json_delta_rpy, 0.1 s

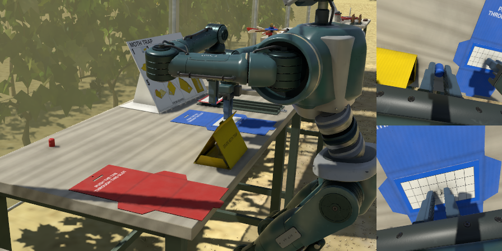R 375 -135 27, -1 0 -100, 15 -99 0, 19. L 344 38 130, 0 0 -100, 14 -99 0, 17. Base. Camera -351 1338 503, 49 -81 -30, -85 -52 2

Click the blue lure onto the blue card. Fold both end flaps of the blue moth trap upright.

{"right": {"position": {"x": 1.2, "y": -9.9, "z": 10.3}, "grip": 0.00}, "left": {"position": {"x": 2.9, "y": -19.9, "z": -5.7}, "grip": 0.01}}
